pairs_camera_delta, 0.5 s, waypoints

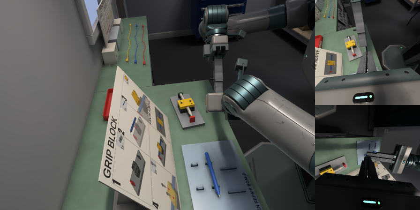R 200 -42 689, 1 100 -9, -12 -9 -99, 3. L 207 5 678, 12 8 99, 99 -2 -11, 3. Base. Camera 597, -9 -77 -64

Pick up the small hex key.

R: position x=+1 y=+0 z=+0 rotation rx=+0.1 ry=+0.0 rz=+0.0 grip=-3 | L: position x=+0 y=+0 z=+0 rotation rx=-0.5 ry=+0.2 rz=-0.1 grip=+24 | base forward=+0 left=+0 turn_left=+0.0
